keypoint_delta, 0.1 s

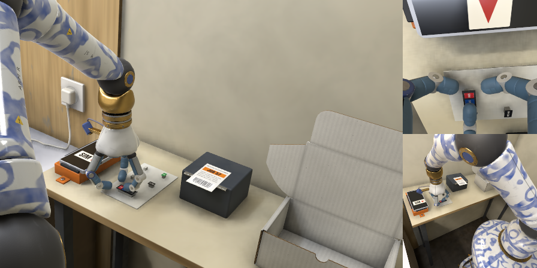R -115 547 803, 7 100 -5, 90 -4 44, 31, tips 0 -23 132, 21 12 133, -20 12 132. Base. Camera 558, 5 44 89, 99 -12 0

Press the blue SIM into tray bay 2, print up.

R500501500496501498504500502t500500500i500500500m500500500 B500500500
